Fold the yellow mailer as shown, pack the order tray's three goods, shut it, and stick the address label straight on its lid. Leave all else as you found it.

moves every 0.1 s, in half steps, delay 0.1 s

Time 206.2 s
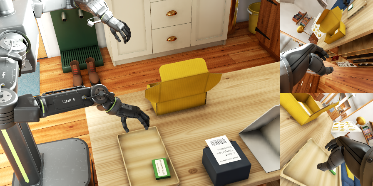C538 R487702452515598484597488521054t513506605i518573606m503573605r489573602l477575592e392641422 L468685591527596500425521563031t512483604i518440605m503439605r489439602l477438592e394658664

R572526384497508514500
R578530388496508515500
R575528396496508515500e580522529
R552520428e560514524
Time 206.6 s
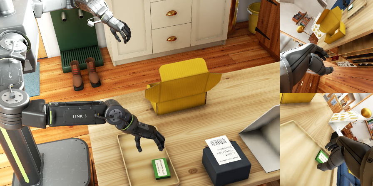C538 R499707432505598482598498517054t513506605i518573606m503573605r489574602l477575592e403645425 L468685590527596500425520563031t512483604i518440605m503439605r489439602l477438592e394658664

hold
R507500491498502501500
hold
hold
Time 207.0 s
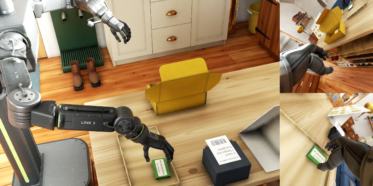C538 R503708427503598482599500516054t513506605i518573606m503573605r489573602l477575592e407646427 L467685591527596500425520563031t512483604i518440605m503439605r489439602l477438592e393658664

hold
R501524502
R503546501
R501552502
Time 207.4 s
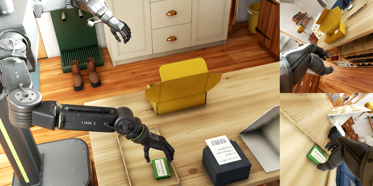C538 R503710427503598482599500516054t513506605i518573606m503573605r489573602l477575592e407646427 L468685591527596500425520563031t512483604i518440605m503439605r489439602l477438592e394658664

R499544503
R496532502
R494524501
hold
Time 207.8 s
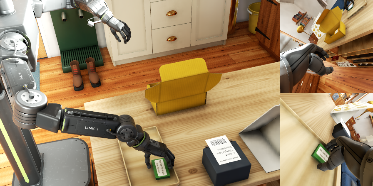C538 R503718427503598482599500516055t513506605i518573606m503573605r489573602l477575592e409648428 L468685590527596500425520563031t512483604i518440605m503439605r489439602l477438592e394658664

R496506502
hold
hold
Rt500505500i500496500m500494500r500495500l500495500
Rt500511500i500490500m500489500r500489500l500489500
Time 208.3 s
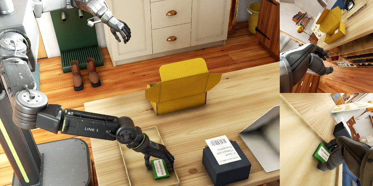C538 R503719427503598482599500515053t513507605i518573606m503572605r489572602l477573592e409649429 L468685591527596500425520563031t512483604i518440605m503439605r489439602l477438592e394658664

Ri500489500
Rt500502500i500501500m500500499r500497500l500498500
Rt500510499i500501500m500499499l500502500
Rt500518498i500497500m501497499
